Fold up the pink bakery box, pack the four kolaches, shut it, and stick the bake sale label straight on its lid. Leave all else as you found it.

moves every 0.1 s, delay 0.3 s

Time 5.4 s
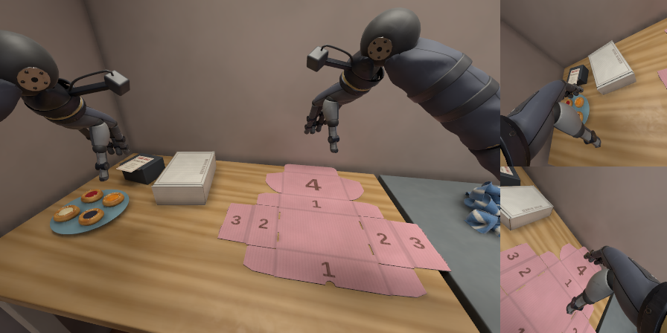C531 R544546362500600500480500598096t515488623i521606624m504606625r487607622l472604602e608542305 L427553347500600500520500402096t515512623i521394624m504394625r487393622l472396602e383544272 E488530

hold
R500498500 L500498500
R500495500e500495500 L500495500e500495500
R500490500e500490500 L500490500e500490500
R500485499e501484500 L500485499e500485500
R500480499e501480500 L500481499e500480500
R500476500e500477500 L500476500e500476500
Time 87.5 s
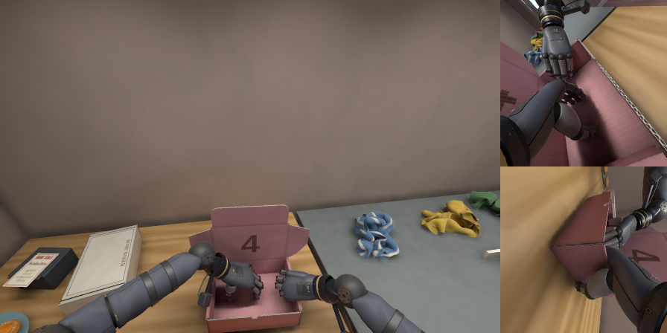C530 R534668343493580559400496494015t515531624i521560625m504562626r488562621l472564609e608624256 L497668336502600501400502495062t514492624i521415625m503415625r487414622l472412609e418610283 E488530

hold
Rt499501500
R500506499502499500500 L499504499t499498500
R502513498504499499500 L498508498500500498500
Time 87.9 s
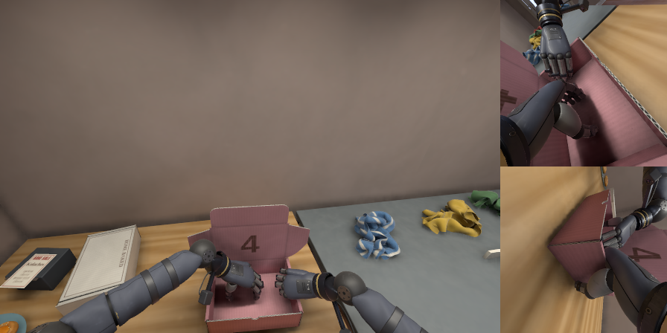C530 R534667342493581558400495494015t516531625i521561625m504562626r488562621l472564609e607624255 L497668336501600500400501495062t517492625i521415625m503415625r487414622l472412609e417609282 E488530

R503520496505499499500t499502500i500502501 L497512496500501497500
R503521496504499498500 L497513497
Rt499503499
Lt502501501
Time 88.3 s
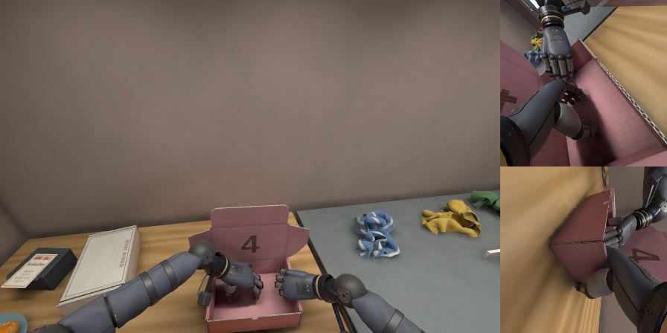C530 R534668343493579560400496494015t515531625i521561625m504562626r488562621l472564609e607624255 L497668336503600501400503495061t515491624i521415625m503415625r487414622l472412609e417610282 E488530

R503521497503498500500
L499514500499500498500t502502501
Ri501503501
Rt501503499 Lt503502500 E502503
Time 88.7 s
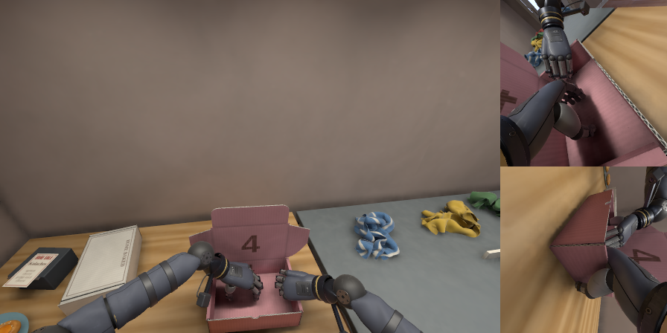C530 R534668343494579561400497495015t514531625i520561625m504562626r488562621l472564609e607625255 L496668336503600501400503496060t514490624i521415625m503415625r487414622l472412609e417610282 E488530

Rt501504499 E515520
Ri501504501 Lt503502500 E535547
Lt503502501 E552570
R503520497 E555575
Ri502504501 Lt504503501 E542558
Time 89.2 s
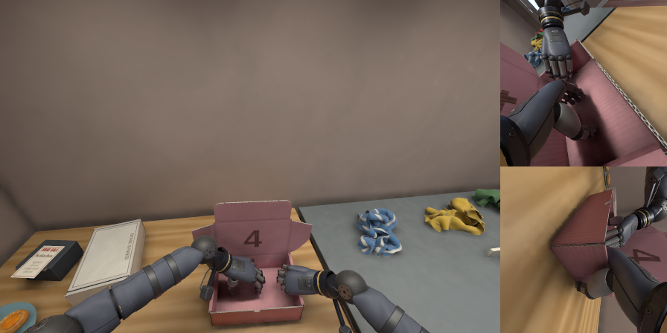C533 R537667342496579561400497498015t514531624i520561625m504562626r488562621l472564609e608624252 L500667337503600502400503499061t514491624i521415625m503415625r487414622l472412609e419609285 E490532

hold
Rt501504499
hold
Lt504504501
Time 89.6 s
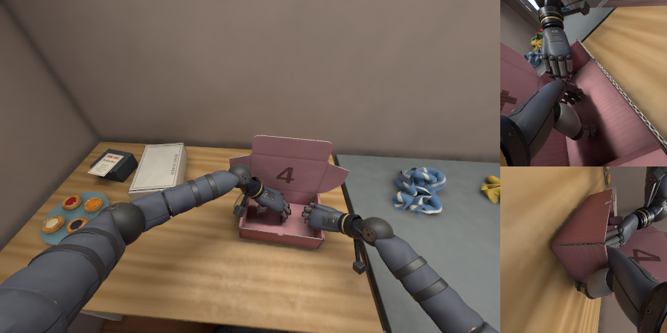C548 R559661335509579560402497518015t515532624i520561625m504562626r488562621l472564609e611618233 L521662337503600501402503518061t514491624i521415625m503415625r487414622l472412609e432603302 E501547

hold
hold
R502502503500500500500
hold
hold
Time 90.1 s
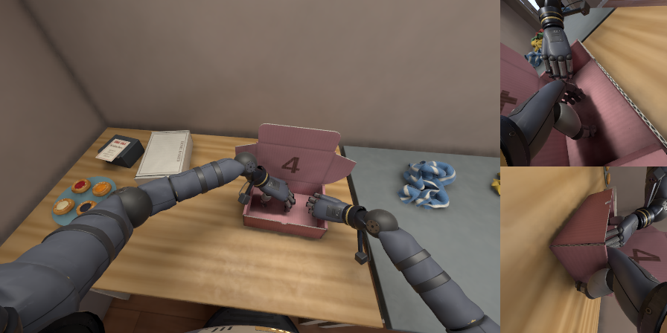C551 R563660334511579560402497521015t515532624i521562625m504562626r488562621l472564609e611617230 L525660337503600501402503522061t515491624i521415625m503415625r487414622l472412609e435602305 E503550

Ri500499500
R499504501501499500500t500501500
R500501502499500500500
Rt500501500i500499500
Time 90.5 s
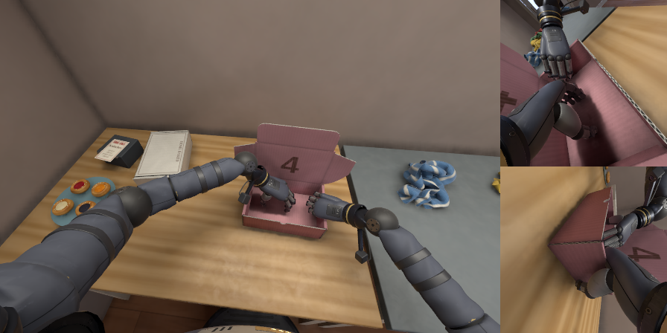C551 R563659334511580559403497522014t515534624i522564626m504562626r488562621l472564609e610617230 L525660336503600501402503522063t516493625i521415625m503415625r487414622l472412609e434602305 E503550

Rt501500500i499499500
R499501501t500499500
R500501502500500500500 Lt502501500
R500501502
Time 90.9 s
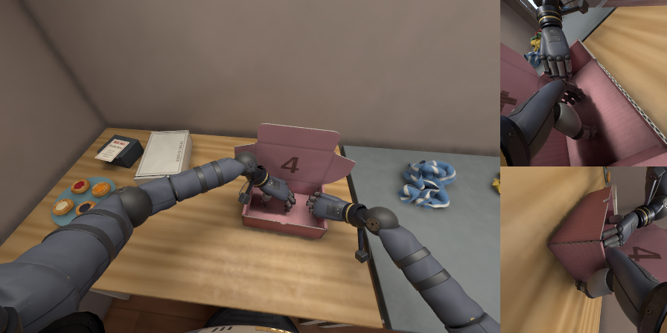C551 R563660334512581558403498523013t515534624i522563626m504562626r488562621l472564609e610617230 L525660336503600501402503522063t516493625i521415625m503415625r487414622l472412609e434602305 E503550

Rt499499500
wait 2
R499507500501499500500t500492500i500508499m500508499r500508500l500509500 Lt500495500i500505500m501505500r500505500l500505500
R499517497503497500500t500483500i500516499m500514499r500514500l500516500 L496513499
R500520495504496499500t500483500i500517500m500515500l501514500 Lt500498500i500501500m500500501
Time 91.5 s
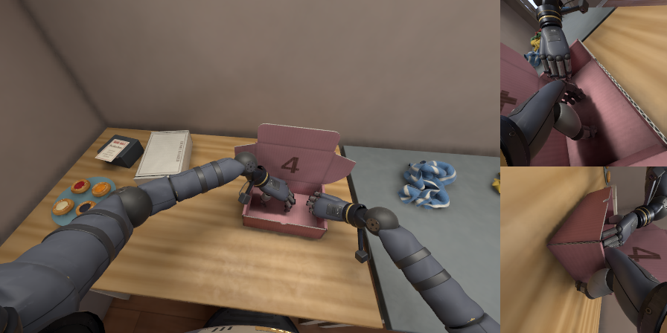C551 R563659334512580558403498523015t515532624i521562626m504562626r488562621l472564609e610617230 L525660336503600501402503522063t516492624i521415625m503415625r487414622l472412609e434602305 E503550

R502520495m500512500r500511500l501509500 Lt500489500i500504500m500501500
Rl500505500 Lt502481498i500509499m500504499
R504520497m500503500 Lt502477498i500511499m500507499
R504519497i502504500l500502500 Lt501499501i500498500m500500501
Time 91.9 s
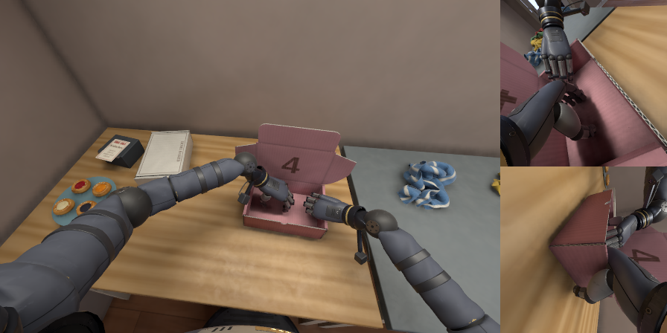C551 R562660334510579561402497520042t515518624i521576625m504574625r488574621l472577609e611617230 L525661337503600501402503522056t514490624i521419625m504418625r488419622l472417609e435602305 E503550

Rr500501500 Lm500498501
R504519497i502504500 Lt501502501
Ri503504500 L502513499t501500501
R503518497 L500509499i500499500
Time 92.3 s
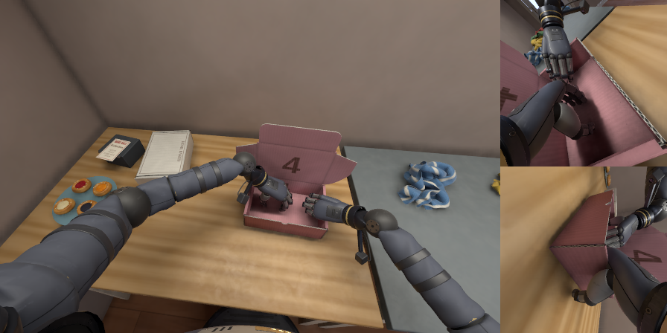C551 R563660334510580559402497520051t515513624i520578625m504581625r488580621l472582609e612617230 L524661337503600501402503521045t514485624i521427625m504422625r488419622l472417609e435602305 E503550

R503516496503497500500i503504501 L499503499
R503512496 L498492498t502498501
R503507496502497500500i503504501 L498477497t503498501
R502501495501497500500 L497461497t501499500
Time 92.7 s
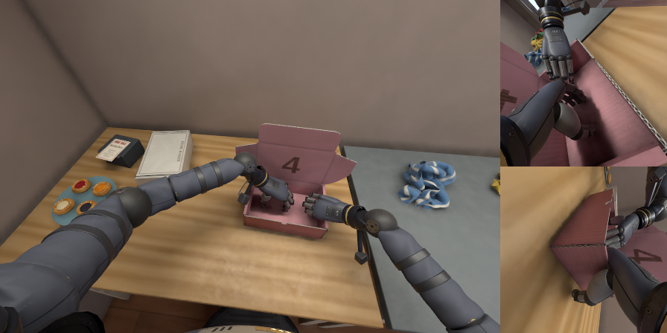C551 R563660334511580559402498522052t515513624i520580625m504581625r488581621l472583609e611617230 L525660336503600501402503522053t514489624i521420625m504420625r488419622l472417609e434602305 E503550

R500494495500498501500 L494452496
R499488497499498501500 L483454496500498500500
R499483499497499501500i499499500 L467464497500496500500e464482498
R498482498496500501500i498497499 L454478498501495500500t499501500
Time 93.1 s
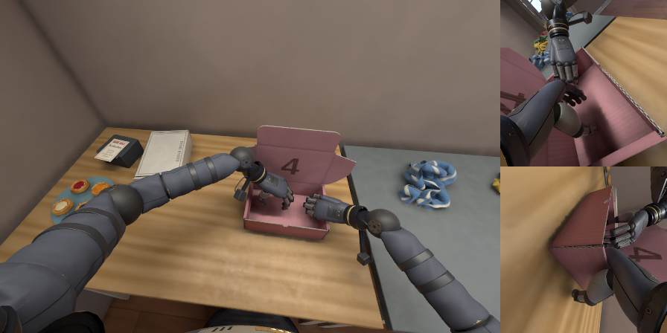C551 R563660331510581558402498520053t515513624i521581626m504581625r488581621l473583609e612615228 L523651334504600500402504522051t516486625i521420625m504420625r488419622l472417609e429599305 E503550

R498484498495500501500 L447491499501495500500
R499486498494500501500i499498500e502498508 L445499499501495501500
R499486499494500501500 L446502499501494501500
R498487498494500501500 L446502499501494501500
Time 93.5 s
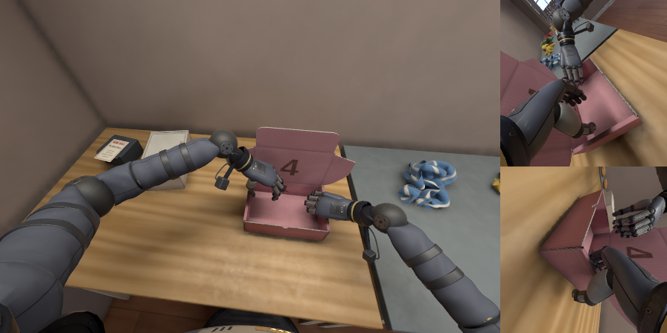C551 R562654330508583554402497519053t515513624i522582626m504581625r488581621l473583609e614613230 L510635333505600501402504517051t516486625i521420625m504420625r488419622l472417609e414592304 E503550

R499488498494500501500 L445502499501495501500
R499489498494500501500 L445501500501495501500
R500489499494500501500 L445501500501494501500
R501490498494500501500 L445502500501494501500e469480469
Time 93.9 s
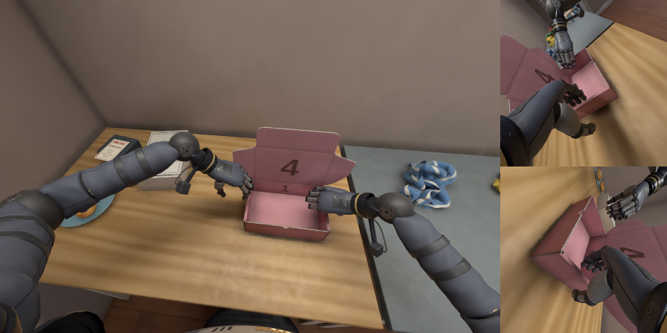C551 R562648329507587548402497519052t515513624i521580625m504581625r488581621l473583609e615612233 L490635333504600503401504509052t515487625i521420625m504420625r488419622l472417609e395589293 E503550

R501490498495500502500 L445502500502494501500
R502491498495500502500 L445501499502494501500
R503491497494500501500 L446501499501495500500
R504492496494500501500 L446501500501495500500
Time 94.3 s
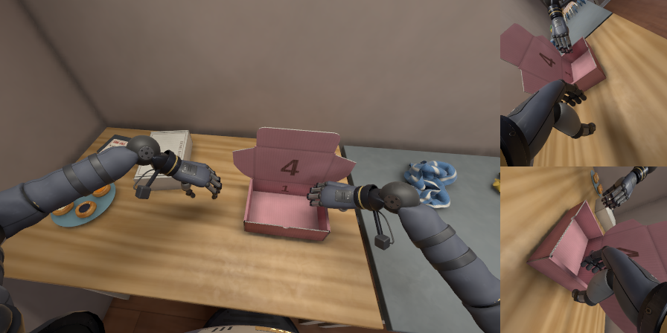C551 R561643328505592539402497520052t515513624i521580625m504581625r488581621l473583609e617610237 L463635333502600506400502500052t515487625i521420625m504420625r488419622l472417609e380582279 E503550

R506492496494500501500 L445501500501494501500
R508493496494500501500 L445501499501494501500
R509494495494500501500 L445501499501494501500
R510494494494500501500 L445501500502494501500
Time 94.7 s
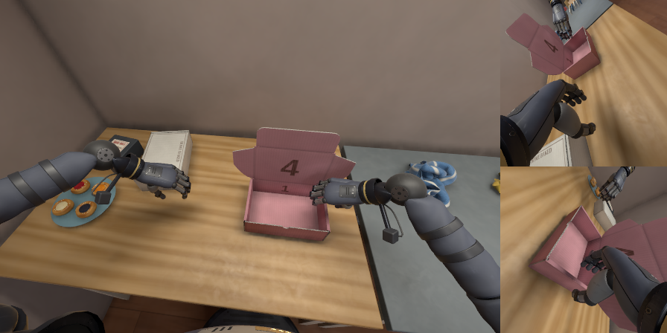C551 R562639326503595531402497520052t515513624i521580625m504581625r488581621l473583609e619608240 L439636333502600508400502492052t515487625i521420625m504420625r488419622l472417609e371574266 E503550

R512495494494500500500 L446501500502494501500
R514496493494500500500 L446501500501494501500
R514497493494501501500 L445501500501495501500
R515497492494501501500 L445501499502495501500
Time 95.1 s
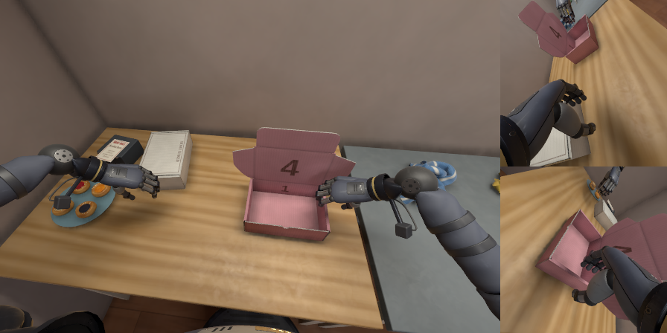C551 R566636324502597523402497520052t515513624i521580625m504581625r488581621l473583609e621605241 L415636333500599511402502483052t515487625i521420625m504420625r488419622l472417609e366565256 E503550

R515497493495500500500 L445501499502494501500
R515498493495500500500 L446501499501494501500
R515498493495500500500 L446501500501494501500
R515498493495500500500 L448505500501494501500
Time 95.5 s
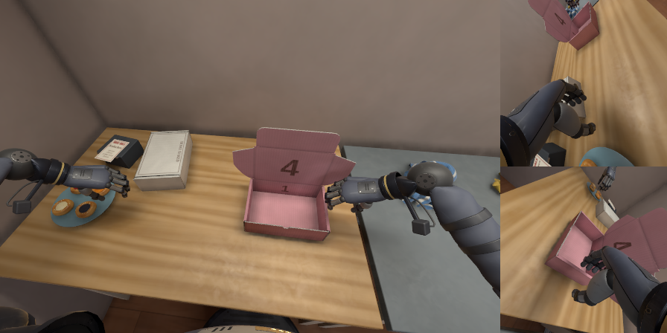C551 R571635321501599515402497521052t515513624i521580625m504581625r488581621l473583609e624602240 L394636333498599513403501476052t515487625i521420625m504420625r488419622l472417609e364560251 E503550

R514498493495500500500e504496496 L452511500501494501500
R512498494496500500500 L464518500502494501500
R510498495497500500500 L482524500502495501500
R508499496 L495523499e502507506
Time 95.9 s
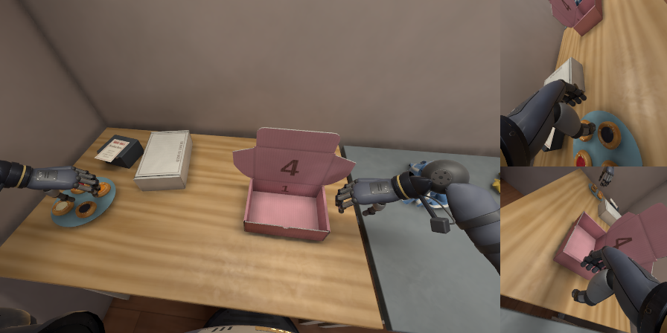C551 R579634317501600507402499521052t515513624i521580625m504581625r488581621l473583609e627598238 L368637333496599515406501466052t515487625i521420625m504420625r488419622l472417609e364560251 E503550

R505500498498500500500 L500516499500499501500
L500507501
R501500500
R500500500
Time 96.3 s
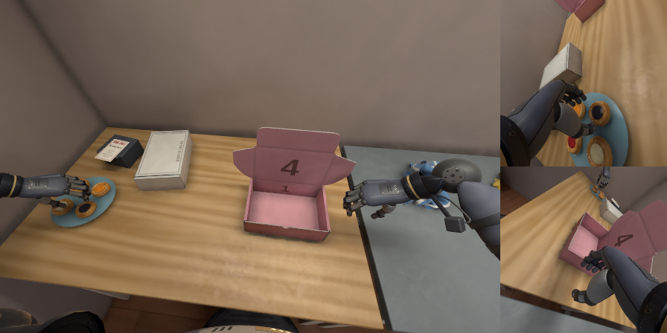C551 R583633314500600503402500521052t515513624i521580625m504581625r488581621l473583609e628596237 L358646333495599516408502460052t515487625i521420625m504420625r488419622l472417609e366565254 E503550

hold
hold
Li500498501
Lt500506501i501492502m500496501r500507498l500502500
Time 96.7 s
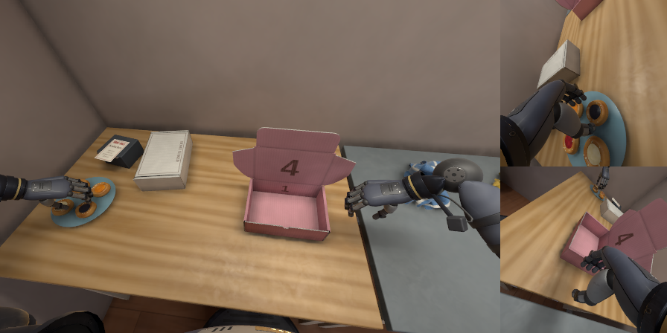C551 R584633314500600501402500521052t515513624i521580625m504581625r488581621l473583609e628596237 L358648333494598516409501460052t515487625i521420625m504420625r488419622l472417609e366566255 E503550

Lt500515500i502485501m501487501r500523488l503518498
Lt500521499i502480499m502479501r502539465l506538483
Lt500519498m502479499r503532452l506541461
Li501490498r502515460l503523458
Lr501502479l500506470
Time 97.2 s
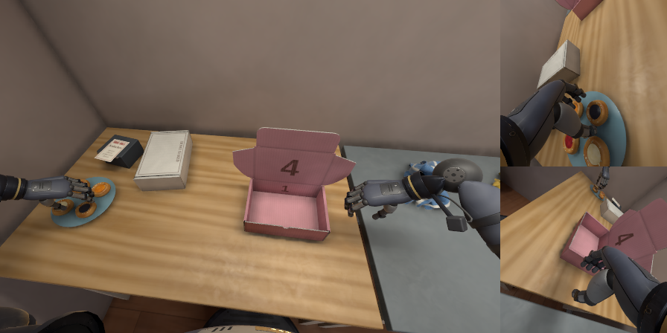C551 R584633314500600501402500521052t515513624i521580625m504581625r488581621l473583609e628596237 L358648333494598516409501460065t515493625i522411627m504415626r487429618l473422609e366566255 E503550

Ll501500490
Ll501500498
Ll501500498
hold
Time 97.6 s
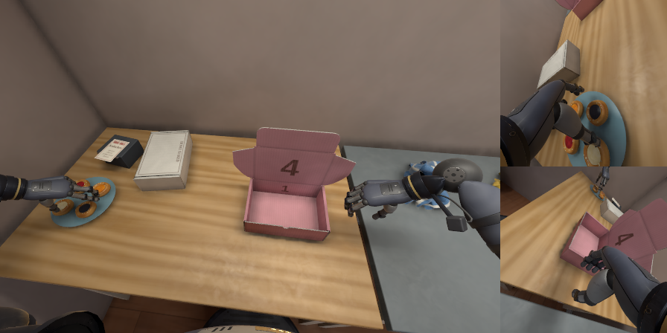C551 R583633314500600501402500521052t515513624i521580625m504581625r488581621l473583609e628596237 L358648333494598516409501460096t515512623i523396625m506394625r490460567l478462563e366566255 E503550

hold
Ll500500499
hold
Ll500499499
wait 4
L500502500t500490502i500508501m500508500
L500505500500499500500i500512501m500512500
L500509500t500492501m500512500
L500512499t500496500m500505500
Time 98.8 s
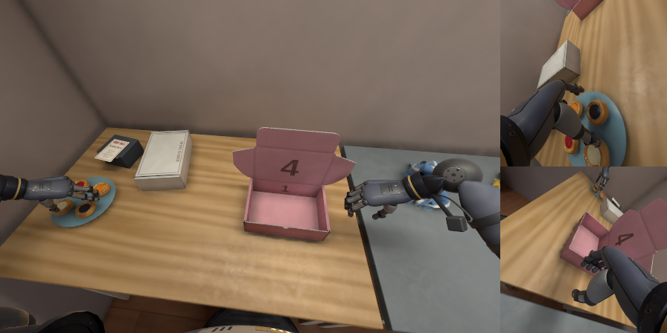C551 R584633314500600501402500521052t515513624i521580625m504581625r488581621l473583609e628596237 L358648333494598517409501460096t515512623i523396625m506394625r490460566l479461560e366566255 E503550

L501515500t500497500i500499499m500504500
L501516500500500501500t500496500i500501499
L500514500i500499500m500502500
L500510500t500486500i500506500m500507499r500499498l500500498
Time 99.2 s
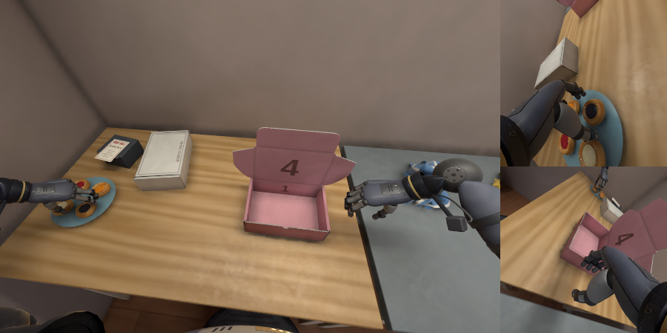C551 R584633314500600501402500521052t515513624i521580625m504581625r488581621l473583609e628596237 L358652333494598516409501459079t515501625i523408626m506407625r490460566l479461560e366568256 E503550

L501506500t500498500i500502500m500502500r500500499l500500499
L500503500t500489500i500507500m500505500r500500498l500500499
Lt500506500i500498500m500497501r500500501l500500501
L500500500499500500500m500497500
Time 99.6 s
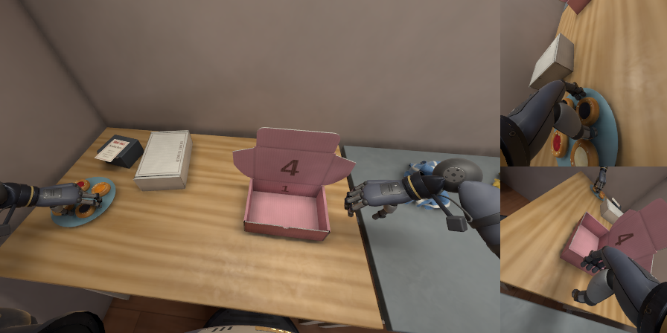C551 R584633314500600501402500521052t515513624i521580625m504581625r488581621l473583609e628596237 L358657333493598516409500459066t515492625i523411626m506412625r490460565l479461559e367572257 E503550

Li501496500
hold
Lt500498500i500503500m500504500
Lt500491500i500511500m500512500
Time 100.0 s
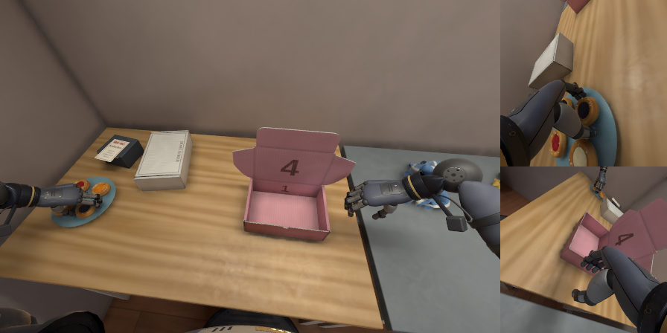C551 R583633314500600501402500521052t515513624i521580625m504581625r488581621l473583609e628596237 L358658333493599516409500459070t515496625i523410626m506410625r490460566l478461559e368572258 E503550

Lt500491500m500512500
Lt500491500i500510500m500511500
Lt500491500i500504500m500505500
Li500505500m500504500
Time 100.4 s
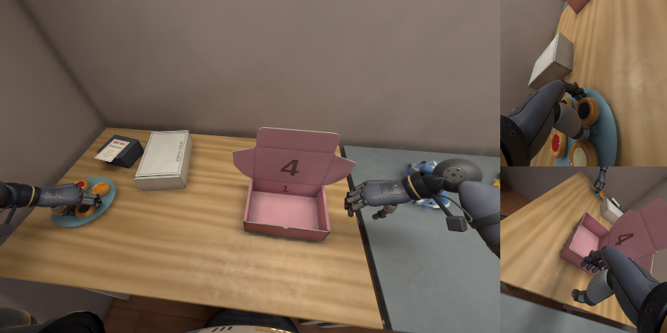C551 R583633314500600501402500521052t515513624i521580625m504581625r488581621l473583609e628596237 L358658333493599516409500459061t515492625i524415626m506417625r490460566l478461559e368572258 E503550

Lt500501499i500502499m500502499
Lt500502499i500503499m500503499r500500499l501500499
Lt500500499i500503500m500504500r500500498
hold
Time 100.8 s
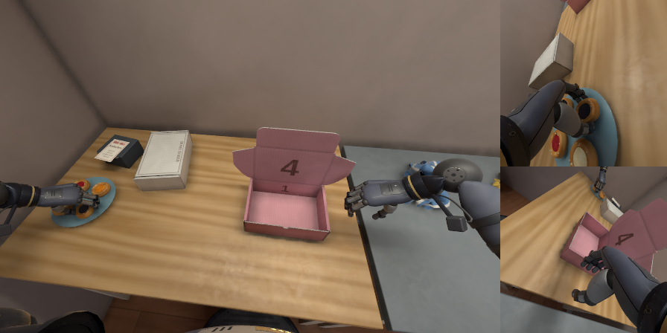C551 R583633314500600501402500521052t515513624i521580625m504581625r488581621l473583609e628596237 L358658333493599516409500459048t515485625i524421626m506423626r490460566l478461559e368572258 E503550

Lm500503500l500500499
hold
Lt500497500
hold
